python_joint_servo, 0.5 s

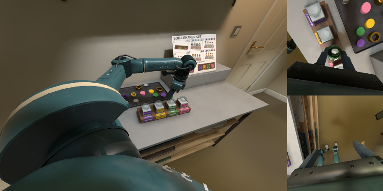R joints 113 39 -101 82 -73 97 -137, 516 -220 280, 0 0 -100, 0 -100 0, 110. L joints 83 53 -81 92 -99 105 -19, 474 336 140, -12 18 -98, 83 55 0, 42. Torso joints 374. Base. Head 54 40. Camera 80 68 512, 45 62 -64, 81 -59 0
right.servo_j([1.980, 0.675, -1.757, 1.433, -1.268, 1.687, -2.395])
right.gripper.move(0.110)
left.servo_j([1.441, 0.930, -1.410, 1.598, -1.719, 1.840, -0.337])
left.gripper.move(0.042)
torso.move(0.374)
base.move(0.000, 0.000, 0.000)
head.move(0.937, 0.697)

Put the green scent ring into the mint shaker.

left.servo_j([1.442, 0.916, -1.411, 1.586, -1.721, 1.840, -0.336])
left.gripper.move(0.032)
head.move(0.934, 0.697)
